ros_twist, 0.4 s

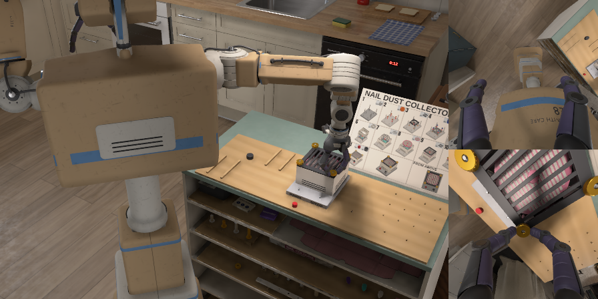R 40 -632 128, -1 0 -100, 11 -99 0, 21, tips 0 -19 146, 0 19 147. L 275 72 558, 0 0 -100, 0 -100 0, 126, tips 0 75 146, 0 -74 147. Base. Camera -1206 6 1148, 81 -17 -56, -22 -97 -2

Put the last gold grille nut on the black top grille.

right_twist: {linear: {x: 0.000, y: 0.000, z: 0.000}, angular: {x: 0.00, y: 0.00, z: 0.00}}
right_gripper: {position: 0.030}
right_thumb: {thumb_x: 0.000, thumb_y: -0.010, thumb_z: 0.000}
right_index: {index_x: 0.000, index_y: 0.009, index_z: 0.000}
left_twist: {linear: {x: 0.000, y: 0.000, z: 0.000}, angular: {x: 0.00, y: 0.00, z: 0.00}}
left_gripper: {position: 0.126}
left_thumb: {thumb_x: 0.000, thumb_y: 0.000, thumb_z: 0.000}
left_index: {index_x: 0.000, index_y: 0.000, index_z: 0.000}
cmd_vel: {linear: {x: 0.000, y: 0.000}, angular: {z: 0.000}}
